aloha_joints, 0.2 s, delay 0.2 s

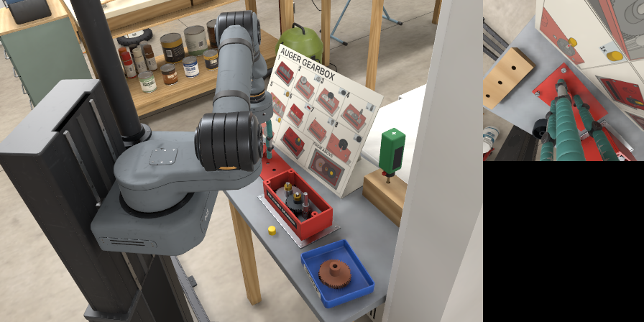R joints -8 -88 67 76 -11 43 -44, 175 461 881, 0 -1 -100, 79 62 0, 46. Torso joints 887. Base. Camera 392 -555 1722, -21 74 -64, 98 17 -11
[-0.133, -1.530, 1.174, 1.334, -0.196, 0.746, -0.761, 0.36, 0.887, 0.000, 0.000, 0.000]

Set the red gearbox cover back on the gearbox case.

[-0.132, -1.531, 1.174, 1.335, -0.196, 0.745, -0.761, 0.01, 0.887, 0.000, 0.000, 0.000]
